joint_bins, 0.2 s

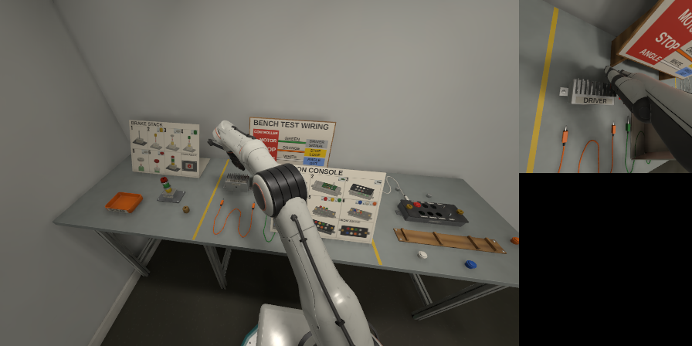R joints -34 50 55 -45 94 37, 647 359 933, -43 6 -90, 76 -51 -40, 42, tips 79 147 105, 38 204 138, 6 217 144, -25 206 138, -57 175 120. Torso joints 504. Base. Head 8 41. Camera 26 170 1578, 75 11 -66, 14 -99 0

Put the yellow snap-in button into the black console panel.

122 117 151 109 106 148 79 128 128 128 128 128 128 128 128 128 128 128 128 128 128 128 128 128 128 128 128 128
